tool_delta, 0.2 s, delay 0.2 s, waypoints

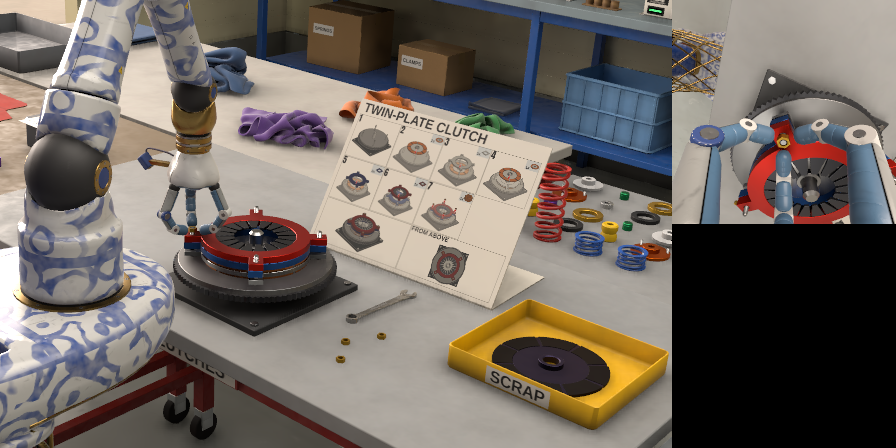R -207 716 1707, 0 100 -1, 74 0 67, 25, tips 0 -20 133, 17 10 132, -18 10 133. Base. Camera 822, 2 37 93, 100 -6 0

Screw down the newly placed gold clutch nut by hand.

R500500500500500387499t500500500i500500500m500500500 B500500500
